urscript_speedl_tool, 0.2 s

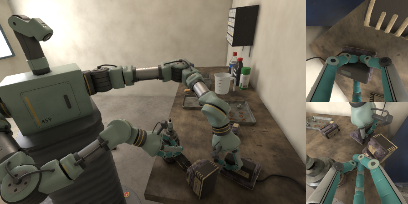R 47 460 471, 81 57 11, -22 48 -85, 2, tips 0 -1 144, 11 -9 146, 9 6 139. L 247 525 438, 26 94 -22, -94 30 16, 28, tips 0 16 144, 11 0 140, -33 -20 147. Camera 596, -5 45 89, 99 11 0

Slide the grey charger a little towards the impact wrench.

speedl(in_tool([0.000, 0.000, 0.000, 0.00, 0.00, 0.00]), a=5) # right
rq_move(255) # right
set_thumb([0.000, -0.006, 0.002]) # right
set_index([0.000, 0.000, 0.000]) # right
set_middle([0.000, 0.000, 0.000]) # right
speedl(in_tool([0.006, -0.007, -0.003, 0.00, 0.00, 0.00]), a=5) # left
rq_move(188) # left
set_thumb([0.000, 0.180, 0.060]) # left
set_index([0.182, -0.096, 0.078]) # left
set_middle([-0.177, -0.105, 0.087]) # left
